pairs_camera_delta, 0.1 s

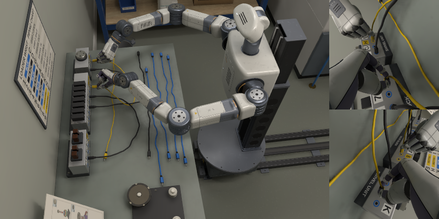R -355 -269 1721, -83 30 48, 7 90 -44, 0, tips 13 36 124, 16 56 126, 7 44 66, -10 41 59, -22 41 54. L -333 -122 1619, -78 48 40, 22 81 -55, 0, tips 13 -36 124, 16 -55 125, 7 -44 66, -10 -41 59, -21 -40 53. Base. Camera 1322, -2 -57 -82

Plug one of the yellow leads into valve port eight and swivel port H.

R: position x=-1 y=+1 z=+0 rotation rx=-0.7 ry=-5.2 rz=+1.4 grip=+1 thumb thumb_x=+1 thumb_y=+6 thumb_z=-2 index index_x=+1 index_y=-6 index_z=-2 middle middle_x=+0 middle_y=+0 middle_z=+0 ring ring_x=+0 ring_y=+0 ring_z=+0 little little_x=+1 little_y=+0 little_z=+0 | L: position x=-2 y=+0 z=+1 rotation rx=-1.3 ry=-3.5 rz=+4.6 thumb thumb_x=+2 thumb_y=-5 thumb_z=-1 index index_x=+0 index_y=+3 index_z=-1 middle middle_x=+0 middle_y=+0 middle_z=+0 ring ring_x=+0 ring_y=+0 ring_z=+0 little little_x=+0 little_y=+0 little_z=+0
